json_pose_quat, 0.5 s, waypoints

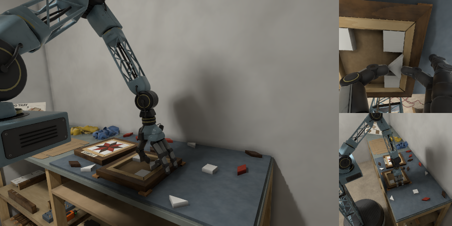R 526 -171 61, -1 -4 -100, -20 -98 4, 28, tips 0 -28 158, 30 95 176, 0 23 160, -30 94 176. Base. Camera -181 -535 420, 92 36 -17, 36 -93 -4
{"arm": {"position": [0.526, -0.171, 0.061], "rotation": [0.022, 0.995, -0.099, -0.003], "gripper": 0.028, "thumb": [0.000, -0.028, 0.158], "index": [0.030, 0.095, 0.176], "middle": [0.000, 0.023, 0.160], "ring": [-0.030, 0.094, 0.176]}, "base": [0.000, 0.000, 0.000]}

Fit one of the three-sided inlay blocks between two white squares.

{"arm": {"position": [0.525, -0.172, 0.051], "rotation": [0.022, 0.995, -0.100, -0.003], "gripper": 0.013, "thumb": [0.000, -0.024, 0.157], "index": [0.030, 0.095, 0.177], "middle": [0.000, 0.017, 0.158]}}
